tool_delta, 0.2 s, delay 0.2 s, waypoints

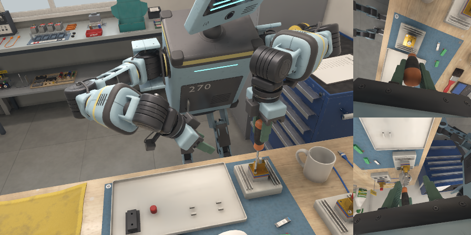R 40 514 543, 60 75 28, -42 0 91, 50. L 195 498 554, 1 100 0, 27 0 -96, 29. Base. Camera 740, -4 61 79, 100 7 0

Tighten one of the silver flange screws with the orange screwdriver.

R500500500500500500500 L501500499500500393472 B500500500
